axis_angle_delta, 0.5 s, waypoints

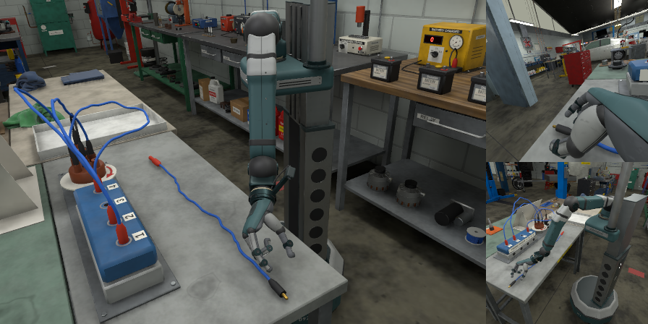R 242 720 877, -34 73 -60, 89 46 5, 32, tips 15 14 124, 15 79 126, 7 43 74. Base. Camera 415 1296 1414, -17 -88 -45, -98 21 -5

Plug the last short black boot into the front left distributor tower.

position: 0.1 -0.1 -1.1; rotation: -0.04 -0.86 -0.51 0.1; gripper: 3.2; thumb: 0.0 -0.1 0.0; index: 0.0 0.0 0.0; middle: 0.0 0.0 0.0
base: 0.0 0.0 0.0
